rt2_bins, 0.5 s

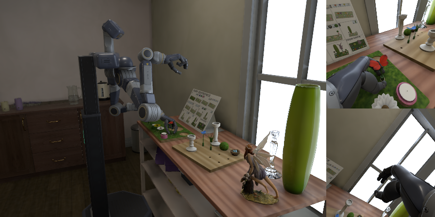R 380 -341 514, 64 0 -77, 77 0 64, 28, tips 15 26 125, 24 69 125, 6 68 125, -10 40 66, -22 39 60. L 426 -71 38, -8 -50 -86, -97 24 -4, 22, tips 14 -28 124, 24 -64 125, 6 -65 125, -10 -42 58, -22 -41 53. Base. Camera -207 -1559 638, 35 90 -25, 93 -36 -2

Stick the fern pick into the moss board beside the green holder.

0 132 124 116 129 129 128 180 128 128 128 128 128 128 128 128 128 128 128 128 128 128 128 130 135 135 128 128 128 180 128 128 128 127 128 128 128 128 128 128 129 133 128 128 130 128 128 128
